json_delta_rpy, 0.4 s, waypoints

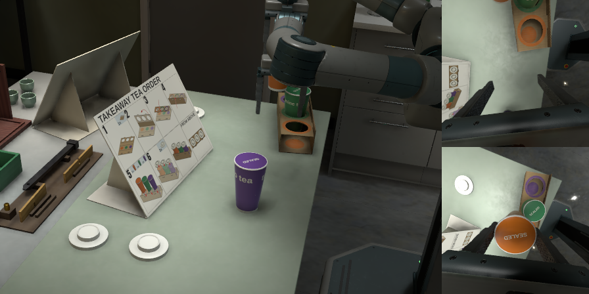R 531 -37 1092, 0 0 -100, -97 -22 0, 90. L 489 157 983, 0 -1 -100, -98 -22 0, 112. Base. Camera 268 1657 1712, 22 -84 -50, -96 -28 5

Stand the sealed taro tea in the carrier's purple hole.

{"right": {"position": {"x": -86.0, "y": 52.0, "z": -4.8}, "rotation": {"roll": 0.1, "pitch": 0.3, "yaw": 0.0}, "grip": 0.67}, "left": {"position": {"x": 11.3, "y": 144.0, "z": -5.1}, "rotation": {"roll": 0.5, "pitch": 0.1, "yaw": 0.1}}, "base": {"forward": 0.0, "left": 0.1, "turn_left": 0.0}}
